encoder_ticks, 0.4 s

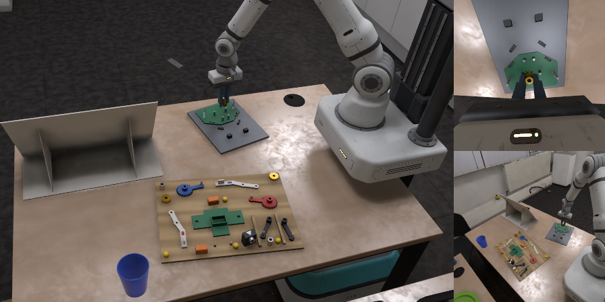R joints 37 36 117 1 27 43, 436 -277 90, 0 1 -100, 99 17 1, 15. Torso joints 486. Base. Camera 895 994 1076, -27 -69 -67, -95 30 6
2464,2461,3379,2060,2353,2535,15,486,0,0,2048

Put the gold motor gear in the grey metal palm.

2529,2494,3338,2054,2360,2553,0,486,0,0,2048
